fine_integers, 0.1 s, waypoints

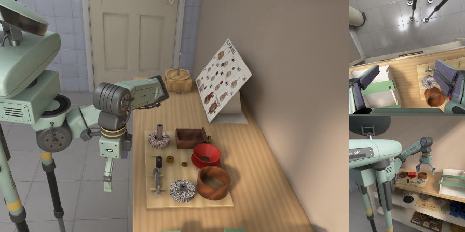R 483 -184 1061, 0 0 -100, 0 100 0, 120. Base. Camera 657 -812 1710, -3 82 -57, 99 9 8
48299,-18372,106071,-1,-31412,0,11994,0,0,0

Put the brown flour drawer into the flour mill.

48263,-18358,106108,-1,-31419,-1,11997,-805,5943,335
